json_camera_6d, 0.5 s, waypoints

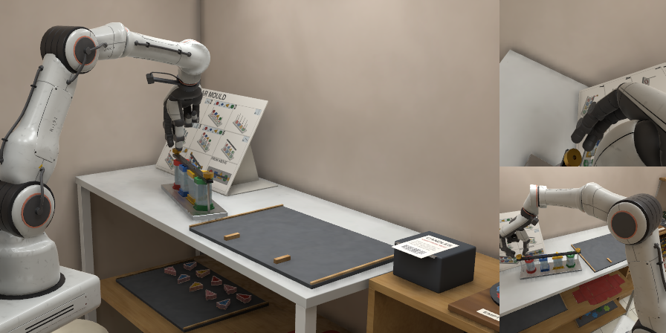R -215 -72 2007, 1 97 23, -31 -22 93, 34, tips 21 39 177, 34 94 178, 9 94 178, -14 57 94, -30 55 84. Base. Camera 1350, 0 -97 -24
{"arm": {"position": [-0.215, -0.072, 2.007], "rotation": [-0.951, 0.082, -0.299, -0.309, -0.220, 0.925], "gripper": 0.034, "thumb": [0.021, 0.039, 0.177], "index": [0.034, 0.094, 0.178], "middle": [0.009, 0.094, 0.178], "ring": [-0.014, 0.057, 0.094], "little": [-0.030, 0.055, 0.084]}, "base": [0.000, 0.000, 0.000]}

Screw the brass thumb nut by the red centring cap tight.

{"arm": {"position": [-0.214, -0.061, 2.011], "rotation": [-0.504, 0.200, -0.840, -0.864, -0.121, 0.489], "gripper": 0.034, "thumb": [0.021, 0.039, 0.177], "index": [0.034, 0.093, 0.178], "middle": [0.009, 0.094, 0.178], "ring": [-0.014, 0.057, 0.093], "little": [-0.031, 0.056, 0.084]}, "base": [0.000, -0.001, 0.000]}
